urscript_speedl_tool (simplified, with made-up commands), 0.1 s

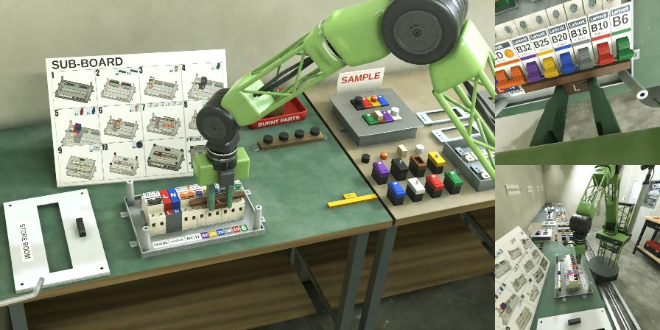R -5 1099 1264, 0 100 0, 95 0 32, 29. Base. Camera 1165, 3 61 79, 100 -5 0

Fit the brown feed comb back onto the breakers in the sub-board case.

speedl(in_tool([0.000, 0.000, 0.000, 0.00, 0.00, 0.00]), a=5)
rq_move(206)
set_base([0.000, 0.000, 0.00])
